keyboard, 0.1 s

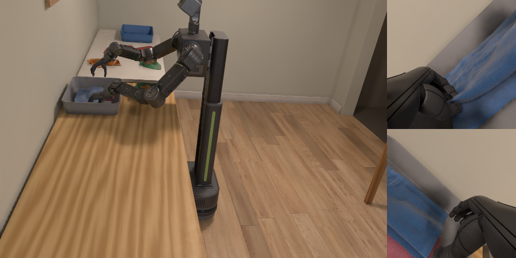R -529 822 2251, -4 100 -1, -99 -4 -12, 59, tips 13 3 104, 18 75 106, 4 75 105, -11 76 102, -24 77 91. L -509 934 2009, -30 95 -4, 95 31 12, 8, tips 12 -29 105, 18 -50 106, 3 -50 106, -11 -47 102, -24 -48 92. Base. Camera 964, 4 46 89, 100 -10 0

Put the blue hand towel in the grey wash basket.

L> d2 z6 thumb 0 5 0 index 0 -7 -1 middle 0 -6 0 ring 0 -5 0 little 0 -4 0
